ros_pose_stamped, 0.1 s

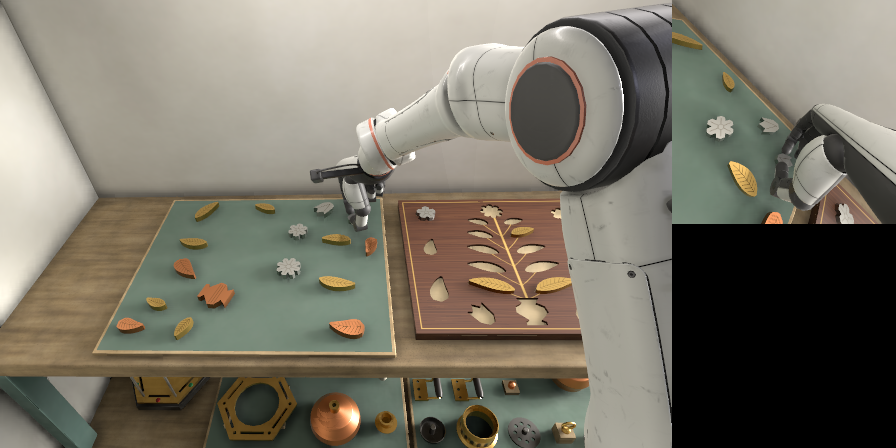R 663 355 16, -1 0 -100, 91 42 -1, 6, tips 24 45 155, 26 84 157, 9 61 102, -14 57 91, -30 55 82. Base. Camera -35 213 605, 74 19 -65, 22 -97 -4
pose: {position: {x: 0.6625, y: 0.3554, z: 0.0158}, orientation: {x: -0.536, y: -0.844, z: 0.003, w: 0.002}}
gripper: {position: 0.0064}
thumb: {thumb_x: 0.0245, thumb_y: 0.0450, thumb_z: 0.1550}
index: {index_x: 0.0256, index_y: 0.0841, index_z: 0.1570}
middle: {middle_x: 0.0087, middle_y: 0.0614, middle_z: 0.1024}
ring: {ring_x: -0.0141, ring_y: 0.0574, ring_z: 0.0911}
little: {little_x: -0.0303, little_y: 0.0555, little_z: 0.0823}
base: {forward: 0.0000, left: 0.0000, turn_left: 0.000}

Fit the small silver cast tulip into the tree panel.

pose: {position: {x: 0.6630, y: 0.3553, z: 0.0185}, orientation: {x: -0.536, y: -0.844, z: 0.003, w: 0.002}}
gripper: {position: 0.0000}
thumb: {thumb_x: 0.0255, thumb_y: 0.0570, thumb_z: 0.1500}
index: {index_x: 0.0276, index_y: 0.0721, index_z: 0.1520}
middle: {middle_x: 0.0087, middle_y: 0.0615, middle_z: 0.0974}
ring: {ring_x: -0.0141, ring_y: 0.0573, ring_z: 0.0871}
little: {little_x: -0.0293, little_y: 0.0565, little_z: 0.0783}
base: {forward: -0.0001, left: 0.0001, turn_left: 0.000}
